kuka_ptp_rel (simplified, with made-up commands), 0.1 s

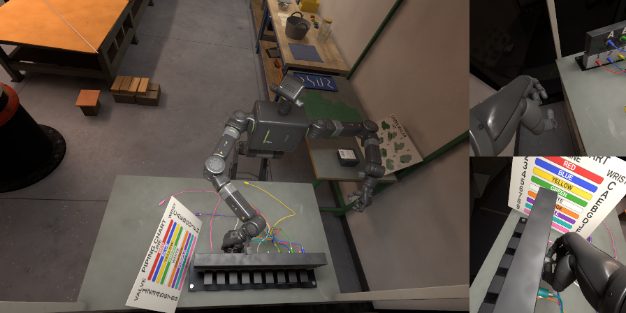R joints 91 26 -96 66 66 -94 149, 625 -240 996, 36 17 -92, -17 -95 -24, 1, tips 14 35 106, 18 56 108, 7 45 62, -10 43 56, -22 42 51. L joints 92 97 -89 117 87 -51 38, 397 404 1055, 6 -35 -93, -98 -18 0, 15, tips 17 -26 106, 17 -67 108, 7 -44 74, -10 -41 66, -22 -40 59. Torso joints 338. Base. Camera 818 -396 2057, -56 14 -81, 3 99 15

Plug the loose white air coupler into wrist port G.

R: PTP_REL {A1 0.01, A2 1.13, A3 0.07, A4 2.00, A5 -0.17, A6 0.34, A7 -0.30}
R: GRIP(0.3)
L: PTP_REL {A1 0.01, A2 0.06, A3 0.02, A4 0.07, A5 -0.01, A6 -0.01, A7 0.02}
L: GRIP(15.0)
